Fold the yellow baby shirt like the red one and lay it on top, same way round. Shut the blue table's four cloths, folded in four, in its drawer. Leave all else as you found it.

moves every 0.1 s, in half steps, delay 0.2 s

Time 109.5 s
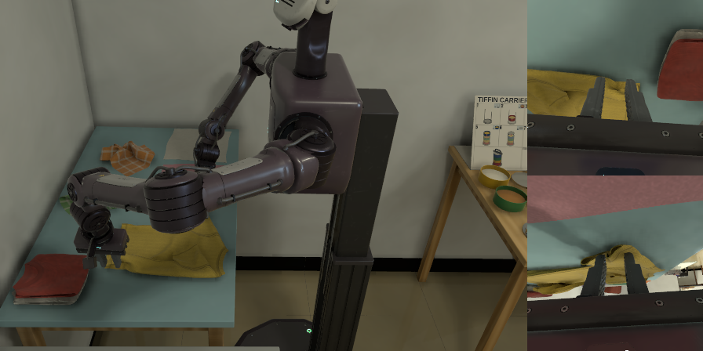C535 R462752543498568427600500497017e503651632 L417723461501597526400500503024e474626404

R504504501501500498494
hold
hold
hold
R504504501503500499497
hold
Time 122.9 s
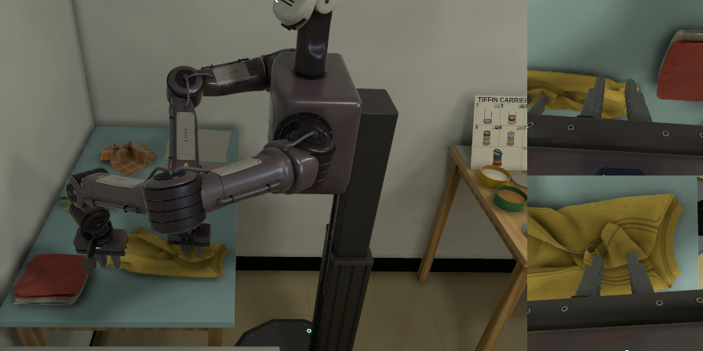C535 R463746495501596527600500497029e458636536 L417723460501597526400500503024e474625404

R502462497493500500500
R502456497490500500500
R502458497492500502500
R501474498
hold
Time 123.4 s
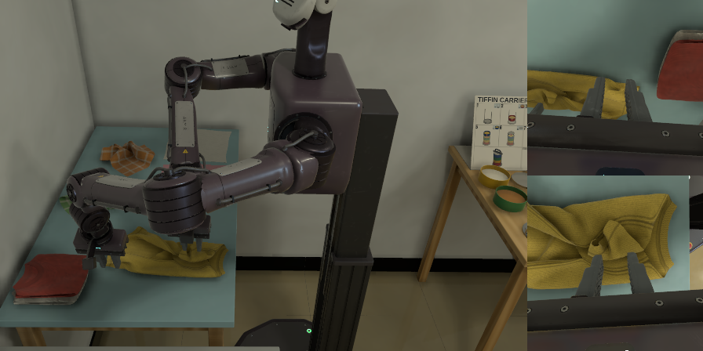C535 R463737494500598521600500497029e456630541 L417723460501597526400500503024e474625404

hold
hold
hold
hold
R504498505
R504498505
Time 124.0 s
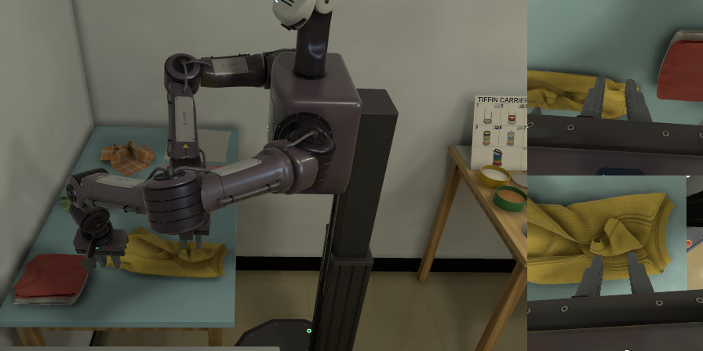C535 R462736494500598521600500497029e456629541 L417723460501597526400500503024e474625404

hold
hold
R486488531488500499500e488480553
R469476559478500500500
R464470570473500501500
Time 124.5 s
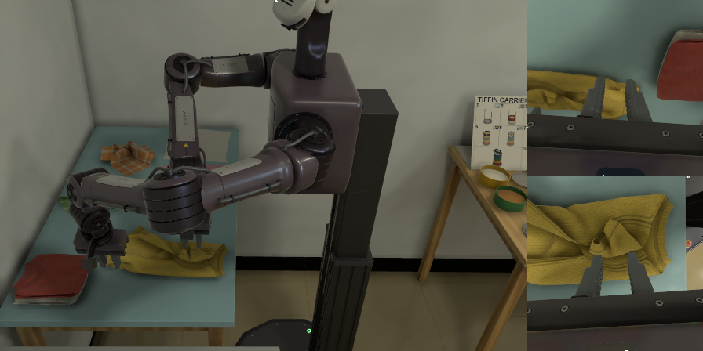C535 R461735496501598518600500497029e455627546 L417723460501597526400500503024e474626404

R465470568473500501500
R466470567476500500500
R467470562476500500500
R467470562476500500500
R467474562476500500504e545490614
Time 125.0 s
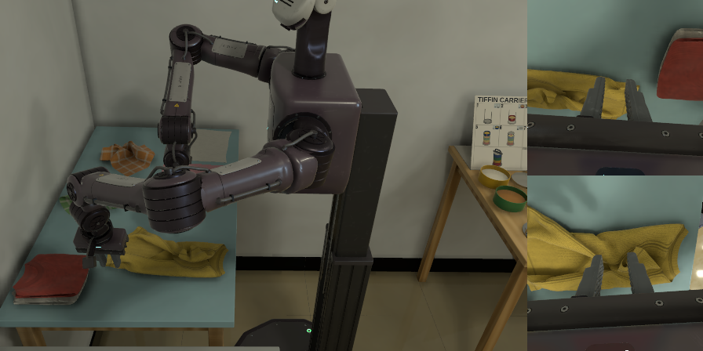C535 R451727515500600493600500497029e456621583 L417723461501597526400500503024e474626403

R458494554474500502500e545504594
R451514544473500501508e540522576
R447522539471500500500e535530558
R445522537473500501503
R447522539472500502500
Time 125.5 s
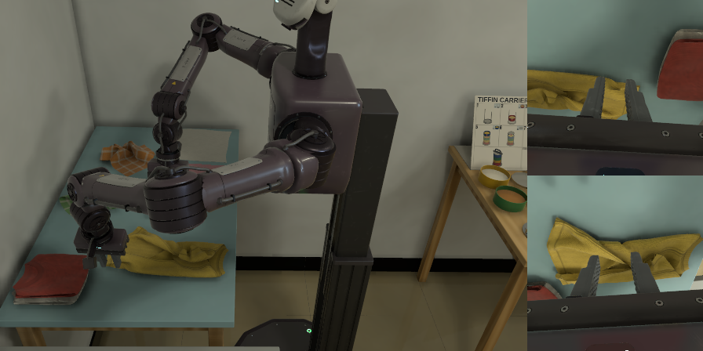C535 R438727528500595468600499497037e468623608 L417723461501597526400500503024e474626403

R448522540472500502504
R448520540473500501500
R452518535473500501500
R471510521
R491502506494500501500
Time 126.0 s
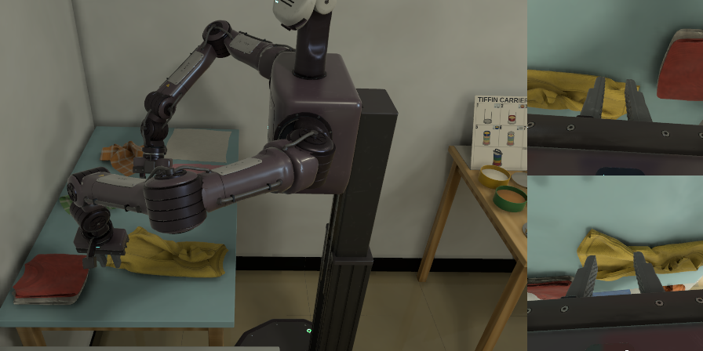C535 R423733539499583445600500498044e475632617 L417723461501597526400500503024e474626403

hold
hold
hold
hold
R503498499
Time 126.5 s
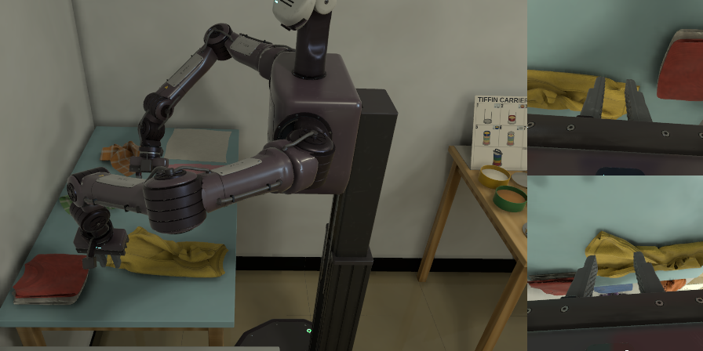C535 R422734540499582442600500498044e475633617 L417723461501597526400500503024e474626403

R502498497
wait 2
R503498499
hold
R502502494499508502497
R500510483496518502500
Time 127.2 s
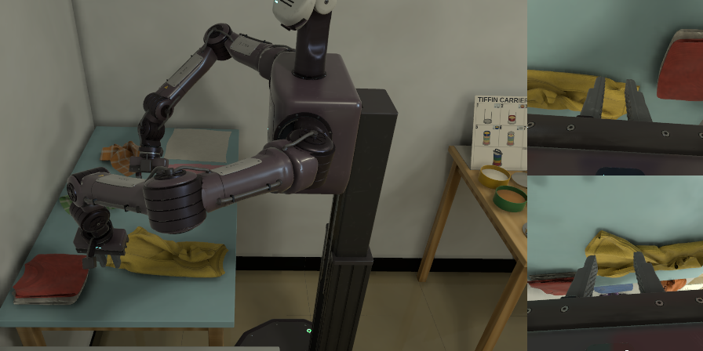C535 R422733539499582443600500498044e475633617 L417723461501597526400500503024e474626403

R499518477492524502500
R497520473491528503500
R497518473491528503494
R498518474491528503500
R497518476492528504496
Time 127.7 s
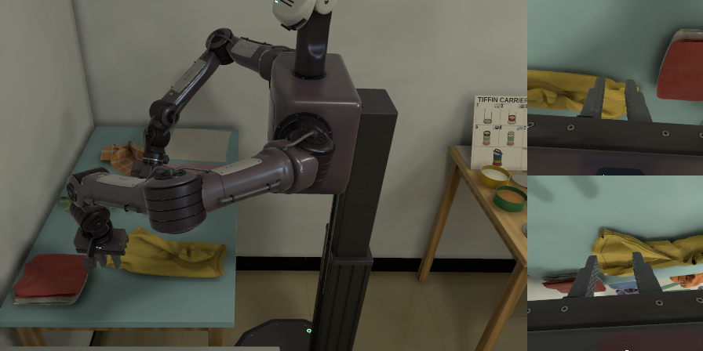C535 R421738534486578440598501478036e477639619 L417723461501597526400500503024e474626403

R497518476492526504500
R497518476491526503497
R499518477491528503500
R497524476493522503500
R497538476
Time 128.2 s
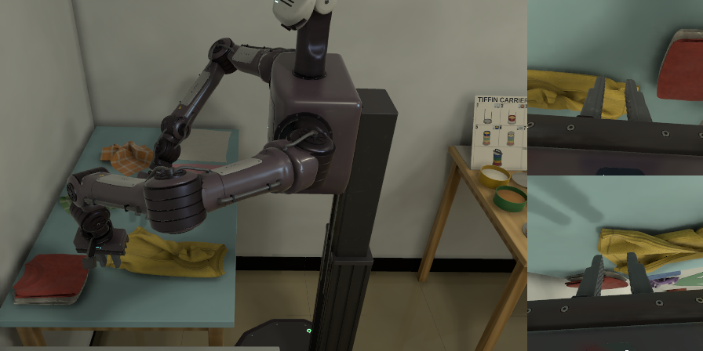C535 R419743527468573439588500453028e478647618 L417723461501597526400500503024e474626403

R499538484
R500522493
R501508498
R502506501
R503506502
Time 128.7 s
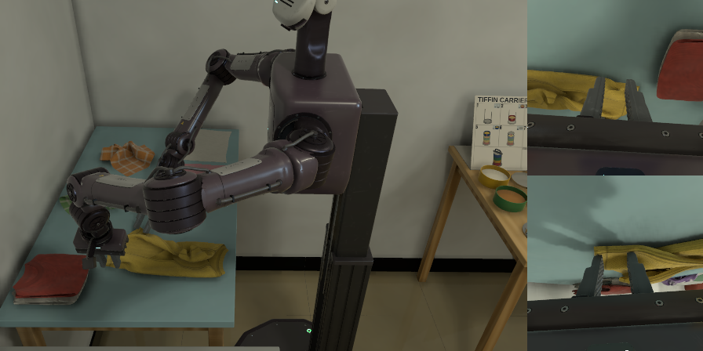C535 R418751523463571440585500447028e476653614 L417723461501597526400500503024e474626403

R504508501
R503506499
hold
hold
hold
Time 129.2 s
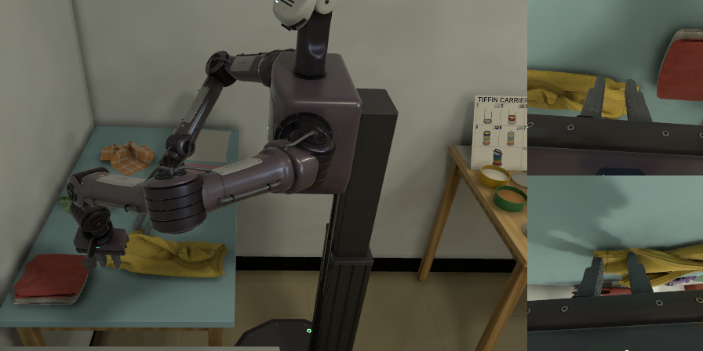C535 R418752523463571440585500447028e476654614 L417723461501597526400500503024e474626404

R502504501500500500493
Re493498493
hold
hold
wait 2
R503504502501500498494
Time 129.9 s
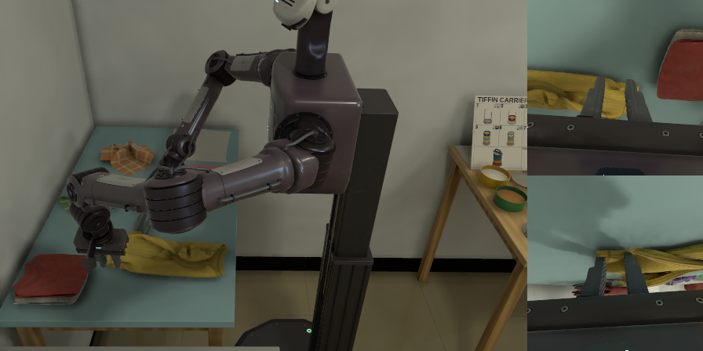C535 R418752523462570440585500447021e476653613 L417723461501597526400500503024e474626404

hold
hold
hold
R503504502503500499494
hold
hold
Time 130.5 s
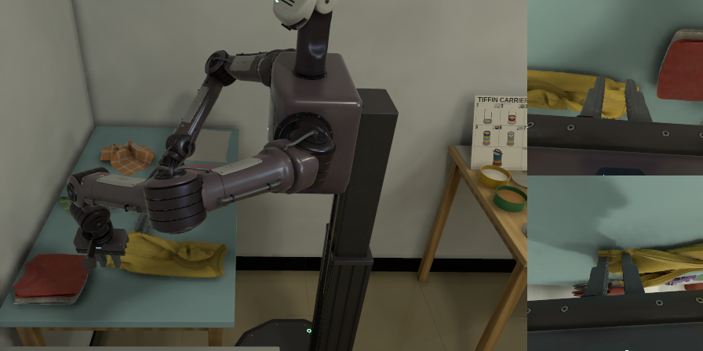C535 R418752523463570440585500447010e475653613 L417723461501597526400500503024e474626404

R504504501500500500500
R504504501500500500497
hold
R503504502501500498503
hold
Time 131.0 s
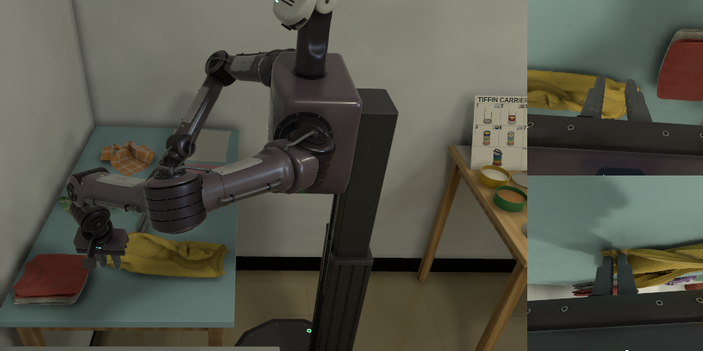C535 R418752523462570440585500447005e476653613 L417723461501597526400500503024e474626404

R503504502501500498495
hold
hold
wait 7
R499500504506496499500
R492494509511488495500
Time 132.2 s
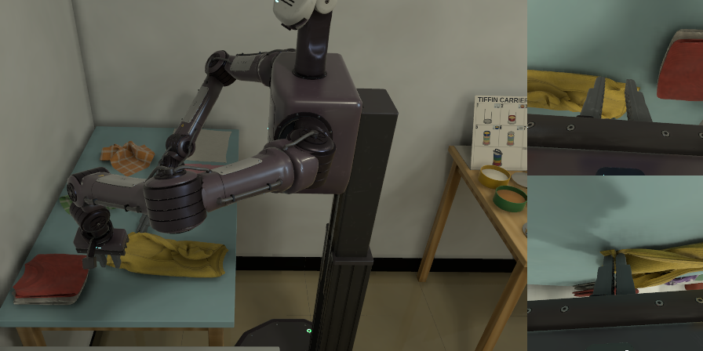C535 R418752523463571440585500447002e476653613 L417723461501597526400500503024e474626404

R485486511513482495500
R483482510515482493500
R485482511515482493500
R485480511515482493500
R488482506516484494500
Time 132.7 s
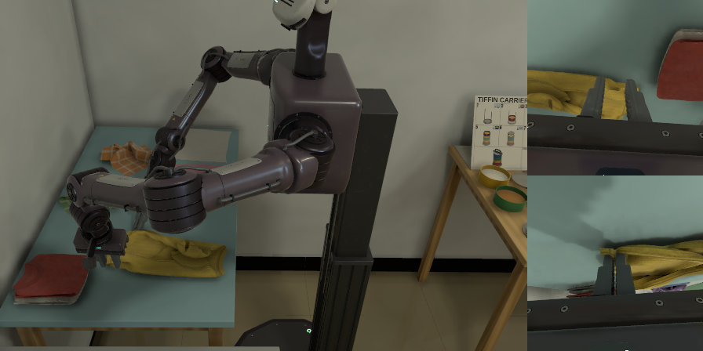C535 R415750526474578443591501458002e471647610 L417723461501597526400500503024e474626404

R492484497518484495500
R496484492521486495500
R497484491523486494500
R494484491523486494500
R494484491523486494500e468474441
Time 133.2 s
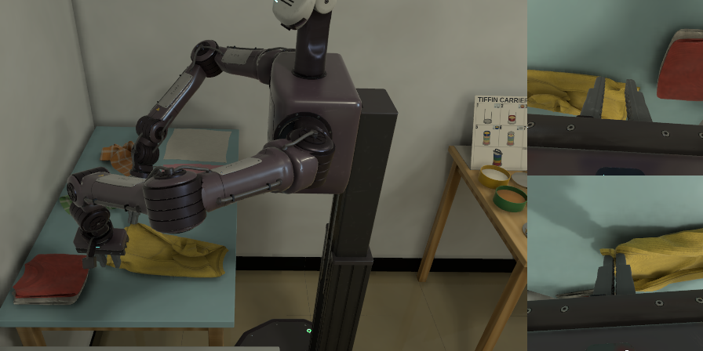C535 R411745525487589456597501474002e463640602 L417723461501597526400500503024e474626403

R495482494522488496500e469468440
R495482494522488496500e472476439
R495486489522488496500e475484434
R498494482525488495500
R500498476527490497500
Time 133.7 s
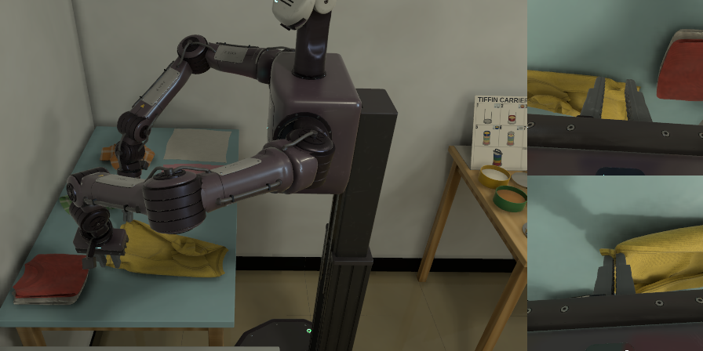C535 R409741523496596473599500485002e456633587 L417723461501597526400500503024e474626403

R502500472526492498500
R501498474526492498500
R500498476526490498500
R499502477523492499500
R502510480519496501500e506528424
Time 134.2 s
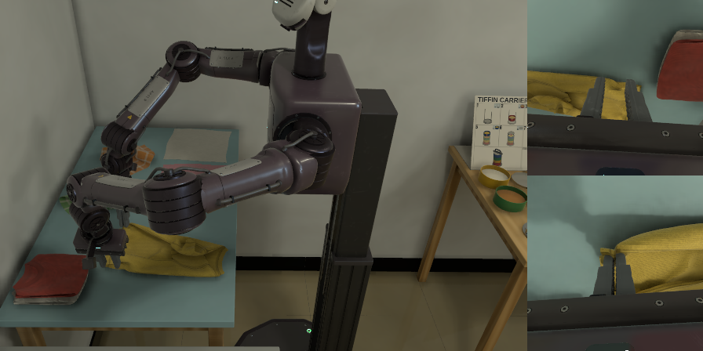C535 R409741516500600497600500494002e452632563 L417723460501597526400500503024e474626403

R502516480516498501500e512544433
R502518482514500500500e514546430
R504518483514500500500e520544422
R504518481514500500500e530548411
R503512485512500501500
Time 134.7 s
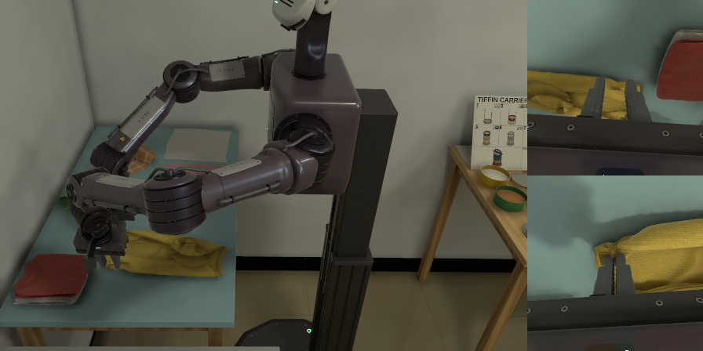C535 R408745510501599515600500497002e455641544 L417723460501597526400500503024e474626403

R505502493
hold
hold
hold
hold
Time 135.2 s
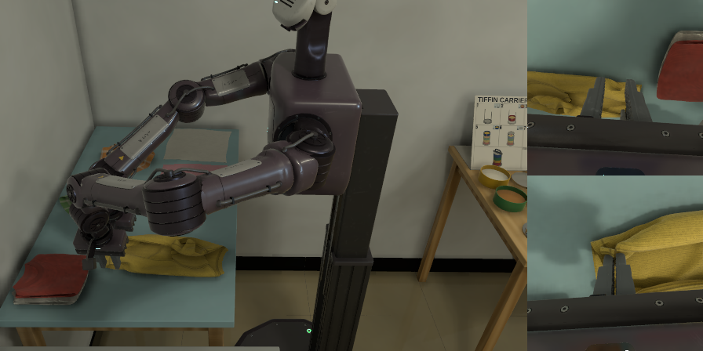C535 R408747507500598521600500497002e459645536 L417723460501597526400500503024e474626404

hold
R508498506
hold
hold
hold
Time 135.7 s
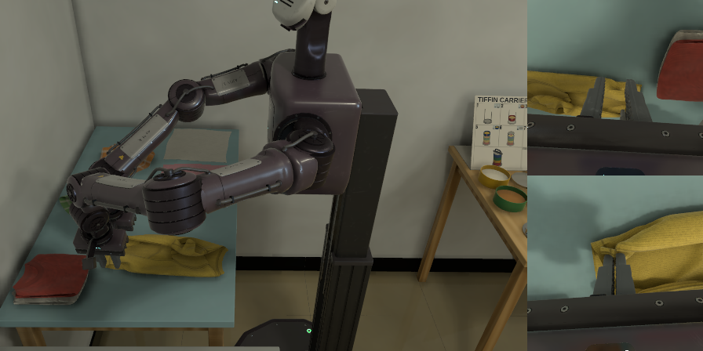C535 R408747507500598521600500497002e458644537 L417723460501597526400500503024e474626403

hold
R505498503500500500510
R505498503500500500507
hold
hold
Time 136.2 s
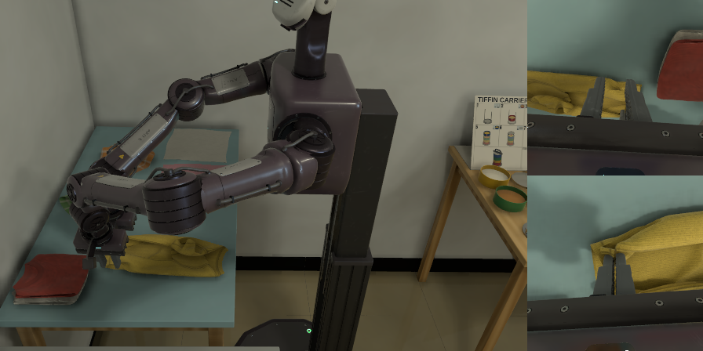C535 R408747507501598521600500497002e458645537 L417723460501597526400500503024e474626403

hold
hold
R505498503500500500510
hold
hold
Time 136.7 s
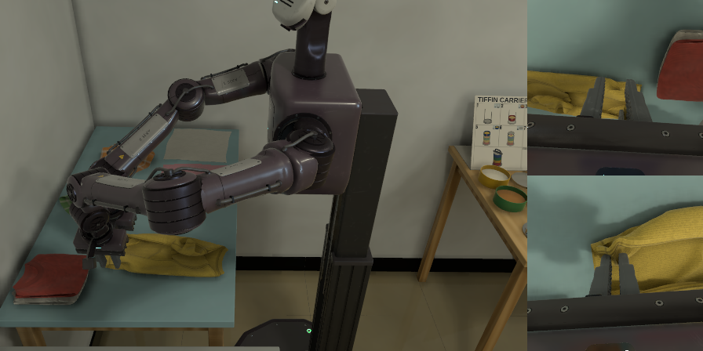C535 R408747507501598521600500497009e458645536 L417723460501597526400500503024e474626403

hold
R507498505500500500510
hold
R504496505
R503482502497500501500
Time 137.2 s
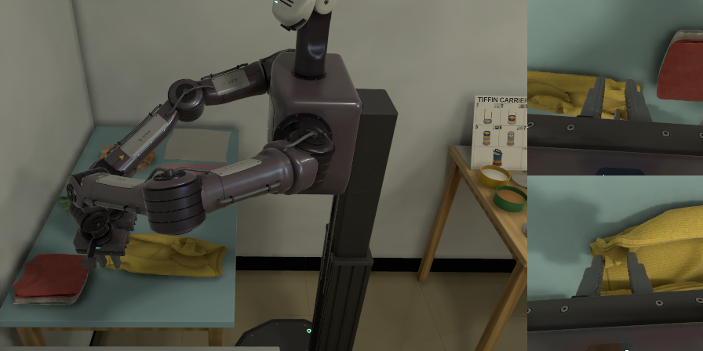C535 R408747507501598521600500497029e459645536 L417723460501597526400500503024e474626403

R504466498493500500500
R504460498490500500500
R506460502490500500500
R512466518487500501500
R518472537483500500497
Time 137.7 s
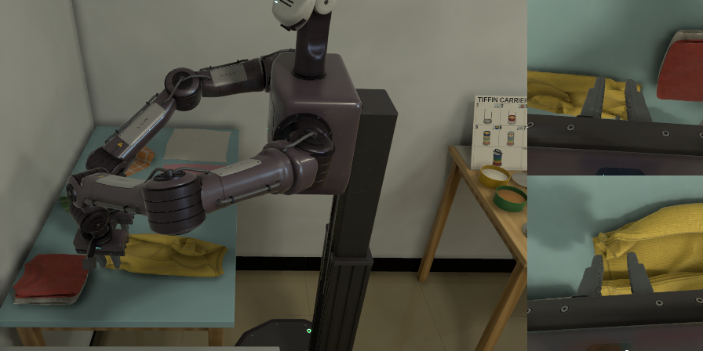C535 R408739506500599515600500497029e455638545 L417723460501597526400500503024e474626403

R521476546481500499500
R521476546481500499500
R520476545483500500500
R523476545483500500500e511480590
R523476545481500499500
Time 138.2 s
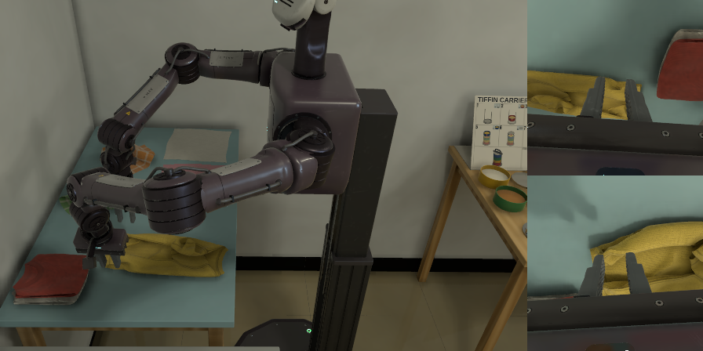C535 R414732519499600497600500497026e453631573 L417723461501597526400500503024e474626403

R521478544481500499500
R512484528
R505494511
R502498501500500500500
R503500499
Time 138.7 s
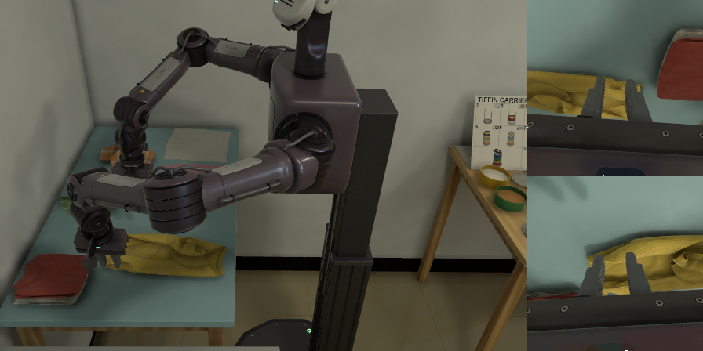C535 R417728526499599487600500497026e457628590 L417723461501597526400500503024e474626403

hold
hold
hold
R502500501
R499500502
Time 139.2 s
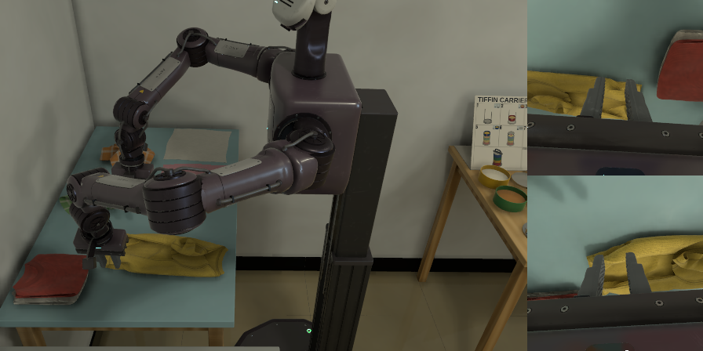C535 R417728526499599487600500497026e457628590 L417723461501597526400500503024e474626403

hold
hold
hold
R512526496507500500536
R521552490514500500540
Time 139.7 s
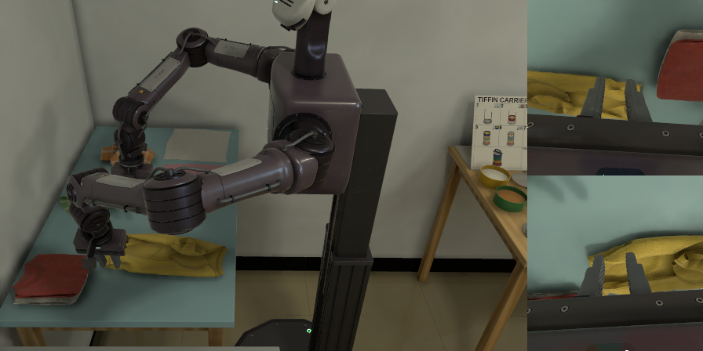C535 R416728526499599487600500497026e457628590 L417723460501597526400500503024e474626403

R523560487517500500540
R519560486516500499540
R513558485510500500540
R506552485504498501540
R503534485500492500533
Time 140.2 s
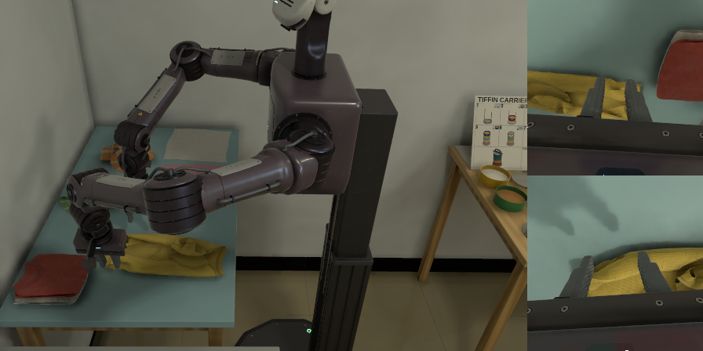C535 R421746522500600500600500497066e454637577 L417723460501597526400500503024e474626403

R502514482499486502500
R502506482499482502500e494498469
R502504482500482500500e498498472
R501504481500482500500e498506472
R501504481500482500500e499506473
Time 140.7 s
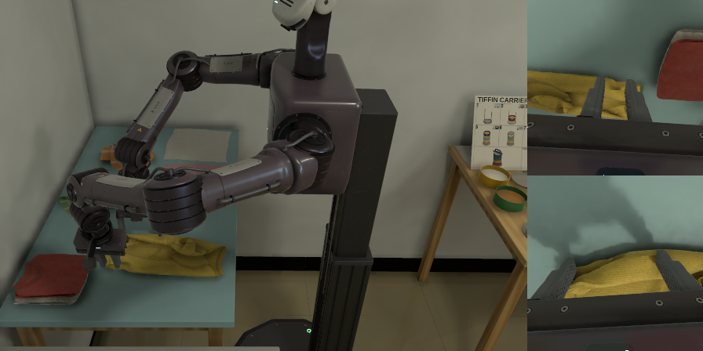C535 R421750517500600500600500510099e453639570 L417723460501597526400500503024e474626403

R502504482500484500500e499504473
R501504484499484502500
R500502486499484502500
R503502485500486500500
R503504485500486500500
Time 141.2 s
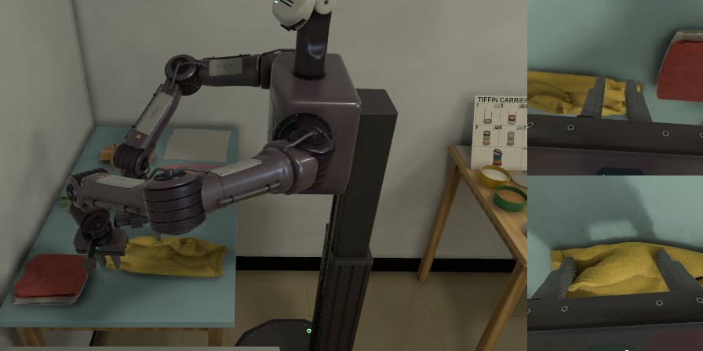C535 R421751511500600500596500527099e453640565 L417723460501597526400500503024e474626403

R502504487500486500500
R501504491500490500500
R502504497
R503504499500498500500
R502504501
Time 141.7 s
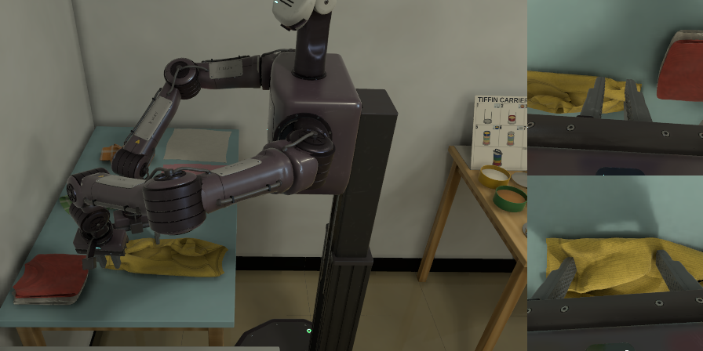C535 R420753508500600500594500535099e453640560 L417723460501597526400500503024e474626403

R502504501
R503500502
R503480502
R502458501
R502446501
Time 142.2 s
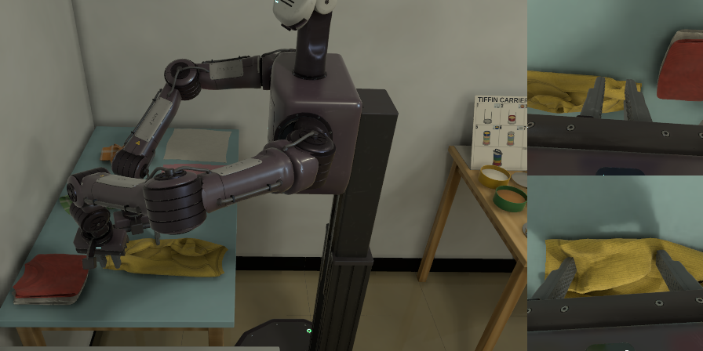C535 R421752508500600500593499536099e453640561 L417723460501597526400500503024e474626403

R507446505499496502483
R521460515500486500500
R536476525500474500465e502470526 Le494502508
R543484529500466500500
R544484528498466499460
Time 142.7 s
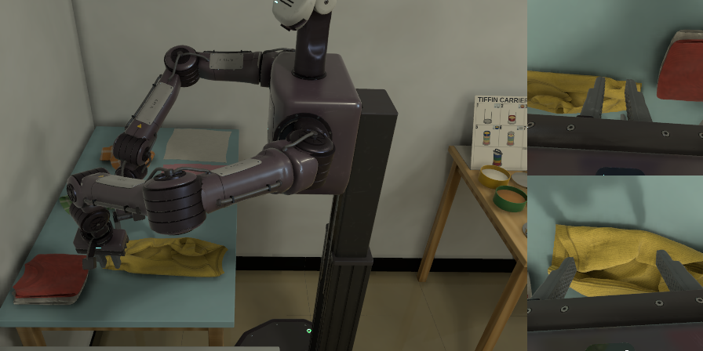C535 R424740510500600500589500546096e453631567 L417723460501597526400500503024e474626403

R544484528498466499464
R544484528500466500461
R544482528500468500500
R544482528500468500472
R544484528501466498500
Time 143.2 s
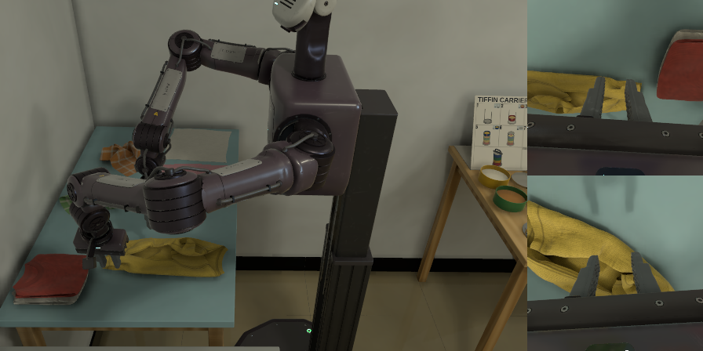C535 R436736518500600499569501572028e454624577 L417723460501597526400500503024e474626403

R541486526501470498500e506476519
R526490515500482500500
R511496505
hold
hold
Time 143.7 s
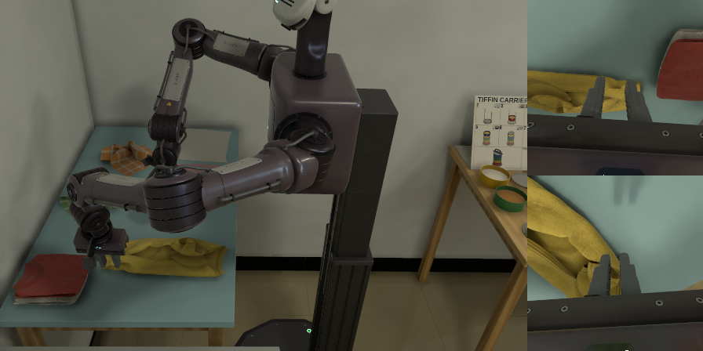C535 R444733522500600500552500585011e456619581 L417723460501597526400500503024e474625404

hold
hold
R502498501
R500498500
hold
R502500501
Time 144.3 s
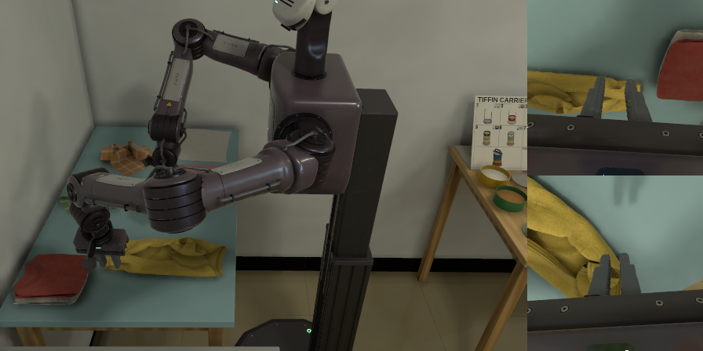C535 R444733522500600500553500585011e456619581 L417723460501597526400500503024e474625404

hold
hold
R507504500497488501500
R514510497497474501500
R516512499496470502500
R515512496494472501500
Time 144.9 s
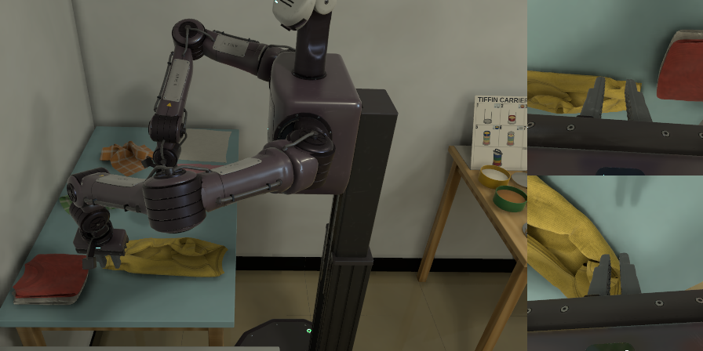C535 R445735522500600499544501590011e456619581 L417723460501597526400500503024e474625404

R516512499496472499500
R516512499494472501500
R514512497494472501500e500524514
R514512497494470501500e501532520
R514512497496470502500e501534516
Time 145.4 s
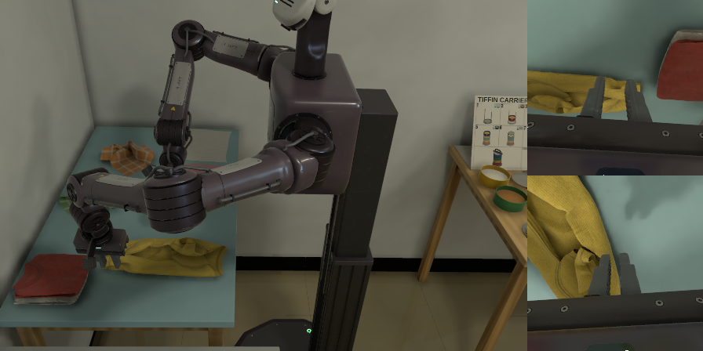C535 R449738521500600494518506598011e456622583 L417723460501597526400500503024e474625404

R517512497496472502500e501530516
R517512497494472501500e502522508
R517512497496472499500
R516512499496472499500
R513514495494474501500e499520502
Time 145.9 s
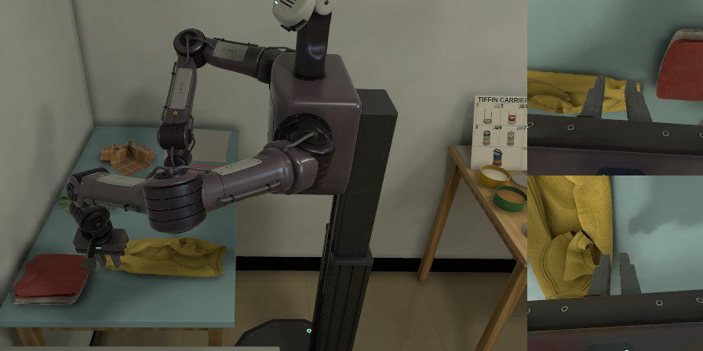C535 R452742520502599490490510599011e456628586 L417724460501597526400500503024e474626403

R511528488497484501500e498540499
R508540481
R508532478
R504514481
R507506483
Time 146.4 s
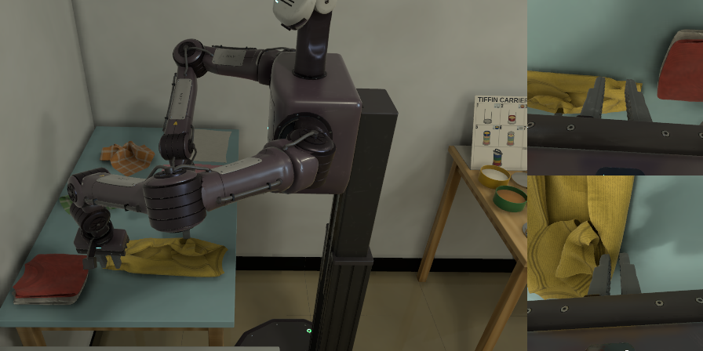C535 R455750515503599488478512597011e455636583 L417723461501597526400500503024e474625404

R506506485
R504508491
R502510497
R503510499
R501510498499500502510
